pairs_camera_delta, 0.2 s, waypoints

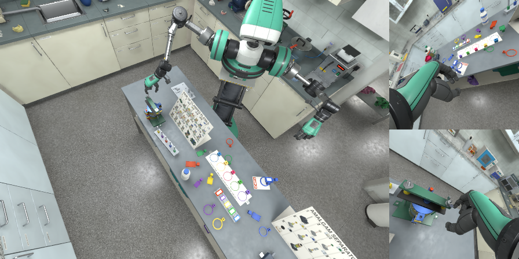R -300 -263 1247, -15 46 88, -90 30 -31, 28, tips 15 17 125, 15 76 125, 6 43 74, -10 40 66, -21 39 59. L 616 30 1064, -10 46 88, 62 -67 41, 18, tips 15 -31 124, 23 -64 125, 6 -63 125, -10 -40 66, -22 -39 59. Base. Camera 1214, 10 -45 -88

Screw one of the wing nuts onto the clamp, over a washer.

R: position x=+3 y=-3 z=-4 rotation rx=+0.0 ry=+0.0 rz=-0.1 grip=-3 thumb thumb_x=+0 thumb_y=-2 thumb_z=+0 index index_x=+1 index_y=-5 index_z=+0 middle middle_x=+0 middle_y=+0 middle_z=-1 ring ring_x=+0 ring_y=+0 ring_z=+0 little little_x=-1 little_y=+0 little_z=-1 | L: position x=+1 y=+0 z=+0 thumb thumb_x=+0 thumb_y=+1 thumb_z=+0 index index_x=+0 index_y=+0 index_z=+0 middle middle_x=+0 middle_y=+0 middle_z=+0 ring ring_x=+0 ring_y=+0 ring_z=+0 little little_x=+0 little_y=+0 little_z=+0
